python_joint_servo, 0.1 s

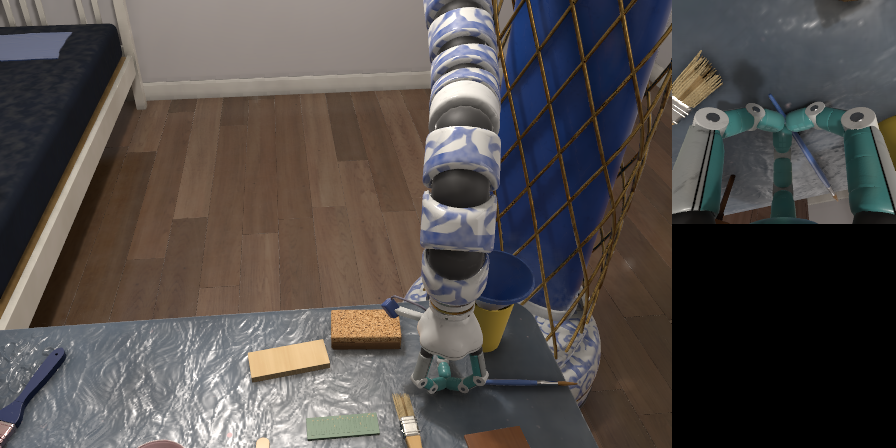R joints -11 13 -13 12 -17 -29 -132, 704 181 4, 3 8 -100, -94 33 0, 2, tips 0 -8 132, 9 5 132, -8 2 133. Torso joints 678. Camera 1243 419 732, -61 -51 -60, -64 77 0
arm.servo_j([-0.189, 0.233, -0.235, 0.204, -0.300, -0.503, -2.302])
arm.gripper.move(0.002)
arm.move_thumb(0.000, -0.008, 0.132)
arm.move_index(0.009, 0.005, 0.132)
arm.move_middle(-0.008, 0.002, 0.133)
torso.move(0.678)

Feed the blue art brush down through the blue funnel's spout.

arm.servo_j([-0.181, 0.246, -0.236, 0.196, -0.288, -0.505, -2.298])
arm.gripper.move(0.001)
arm.move_thumb(0.000, -0.004, 0.128)
arm.move_index(0.001, 0.000, 0.127)
arm.move_middle(0.001, 0.000, 0.127)
